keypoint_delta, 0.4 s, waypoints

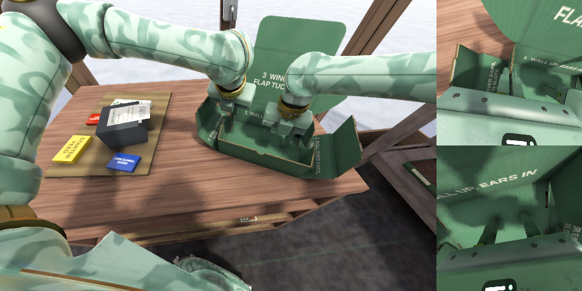R 179 358 292, 0 100 0, 93 0 -37, 49. L 48 297 369, 15 89 42, 93 1 -37, 3. Base. Camera 373, 0 79 61, 100 0 0

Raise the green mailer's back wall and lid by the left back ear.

R500511502497499501505499496 L498527492495512473487512477 B500500500
